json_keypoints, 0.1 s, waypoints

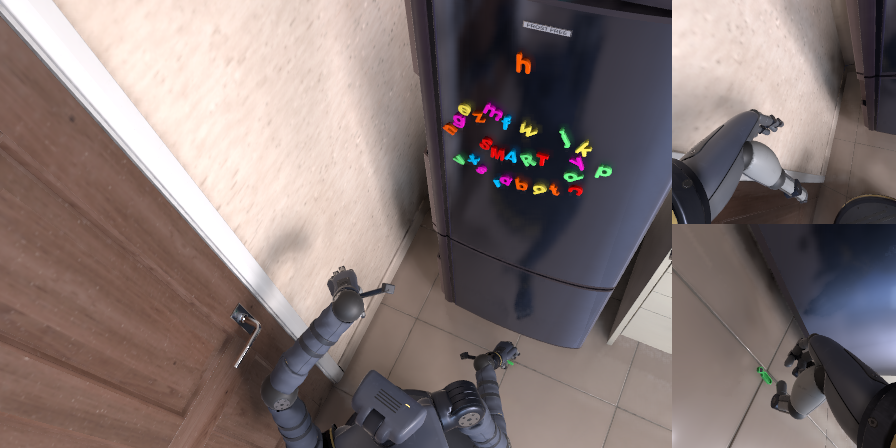R 281 -490 42, -29 -30 -91, 74 -68 -1, 13, tips 17 27 106, 17 67 107, 6 44 74, -10 41 66, -21 39 59. L 370 -50 939, 0 0 -100, -100 0 0, 96, tips 15 12 123, 21 -106 124, 4 -106 125, -13 -107 122, -28 -104 102. Camera -251 -124 2397, 50 4 -87, -28 -94 -20
{"right": {"points": [315.7, -454.3, 151.1, 269.4, -478.9, 42.0, 293.5, -501.1, 41.7], "thumb": [17.4, 27.5, 106.5], "index": [17.3, 66.6, 107.4], "middle": [6.5, 43.7, 73.8], "ring": [-9.8, 40.7, 65.6], "little": [-21.4, 39.1, 59.4]}, "left": {"points": [369.7, -50.1, 1058.6, 311.7, -50.3, 938.6, 427.7, -50.2, 938.6], "thumb": [15.1, 12.0, 123.1], "index": [21.1, -105.6, 124.2], "middle": [4.0, -106.2, 125.3], "ring": [-12.5, -106.9, 121.5], "little": [-28.1, -104.4, 102.2]}}

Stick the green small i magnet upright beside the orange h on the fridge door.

{"right": {"points": [340.2, -433.9, 113.5, 268.7, -475.8, 25.2, 290.6, -500.8, 25.5], "thumb": [17.6, 26.7, 106.6], "index": [16.9, 66.6, 107.3], "middle": [6.5, 43.8, 72.5], "ring": [-9.8, 40.8, 64.1], "little": [-21.1, 39.2, 59.5]}, "left": {"points": [369.8, -50.2, 1058.5, 311.7, -50.4, 938.5, 427.7, -50.3, 938.4]}}
